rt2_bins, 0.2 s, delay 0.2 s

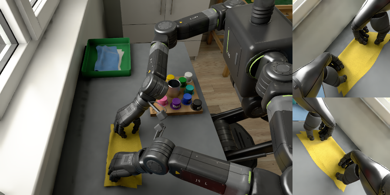R 533 241 16, 2 1 -100, 93 37 2, 22, tips 15 29 124, 21 66 125, 4 66 125, -13 66 122, -28 68 109. L 536 390 16, 2 -1 -100, -97 26 -2, 22, tips 15 -29 125, 21 -65 125, 4 -66 126, -13 -66 122, -27 -68 110. Base. Camera 476 671 687, -1 -67 -74, -100 1 0

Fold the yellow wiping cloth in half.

0 126 126 128 128 128 130 195 129 128 128 128 128 128 128 128 128 128 128 128 128 128 128 125 126 128 128 128 128 193 128 128 128 128 128 128 128 128 128 128 128 128 128 128 128 128 128 128
